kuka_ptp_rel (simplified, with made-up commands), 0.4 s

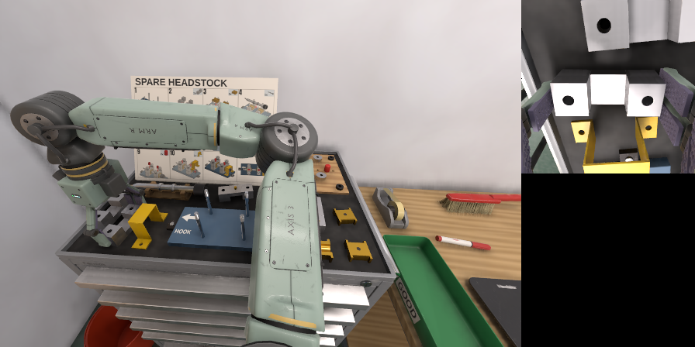R joints 9 112 -75 106 -64 97 20, 515 339 984, 0 0 -100, 99 -14 0, 92. Torso joints 605. Base. Camera 243 6 1348, 79 5 -61, 7 -100 0

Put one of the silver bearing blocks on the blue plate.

PTP_REL {A1 0.37, A2 2.63, A3 3.39, A4 -3.28, A5 3.10, A6 3.53, A7 -1.64}
GRIP(81.9)
